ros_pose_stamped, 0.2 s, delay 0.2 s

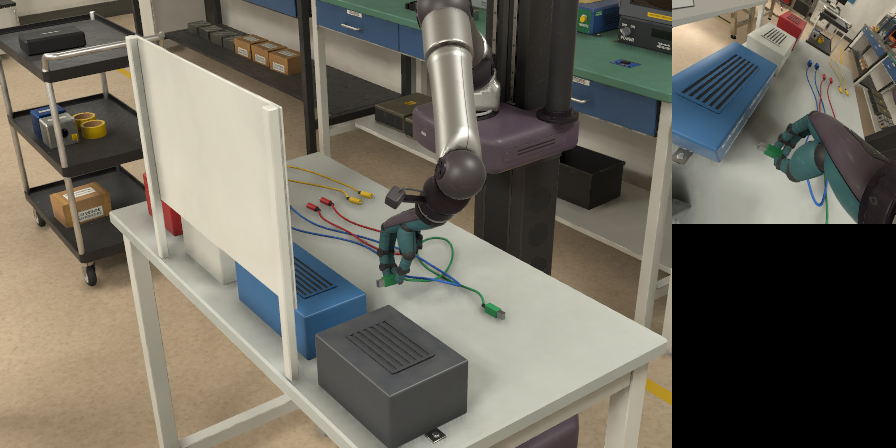R 509 337 74, 20 5 -98, -3 -100 -5, 6, tips 14 36 124, 24 57 126, 7 55 125, -10 40 59, -21 40 54. Base. Camera 1285 1390 825, -48 -76 -45, -83 55 -5
pose: {position: {x: 0.5094, y: 0.3369, z: 0.0739}, orientation: {x: -0.995, y: 0.020, z: -0.100, w: 0.025}}
gripper: {position: 0.0055}
thumb: {thumb_x: 0.0144, thumb_y: 0.0355, thumb_z: 0.1240}
index: {index_x: 0.0238, index_y: 0.0574, index_z: 0.1256}
middle: {middle_x: 0.0069, middle_y: 0.0547, middle_z: 0.1249}
ring: {ring_x: -0.0099, ring_y: 0.0402, ring_z: 0.0592}
little: {little_x: -0.0213, little_y: 0.0399, little_z: 0.0536}
base: {forward: 0.0000, left: 0.0000, turn_left: 0.000}

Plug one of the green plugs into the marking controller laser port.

pose: {position: {x: 0.4968, y: 0.3381, z: 0.0975}, orientation: {x: -0.948, y: 0.080, z: -0.145, w: 0.270}}
gripper: {position: 0.0000}
thumb: {thumb_x: 0.0176, thumb_y: 0.0623, thumb_z: 0.1129}
index: {index_x: 0.0209, index_y: 0.0430, index_z: 0.1198}
middle: {middle_x: 0.0052, middle_y: 0.0419, middle_z: 0.1181}
ring: {ring_x: -0.0099, ring_y: 0.0412, ring_z: 0.0571}
little: {little_x: -0.0212, little_y: 0.0407, little_z: 0.0523}
base: {forward: 0.0001, left: 0.0000, turn_left: 0.000}
